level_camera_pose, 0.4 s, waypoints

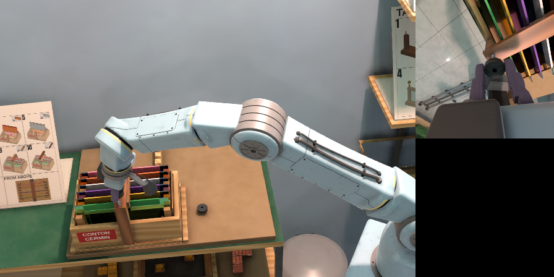R -289 992 935, -21 98 5, 24 0 97, 28. Base. Camera 1218, -4 66 75, 100 7 0
R428748484479598505524500597028 B500500500

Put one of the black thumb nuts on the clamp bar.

R428751483479598505524500597001
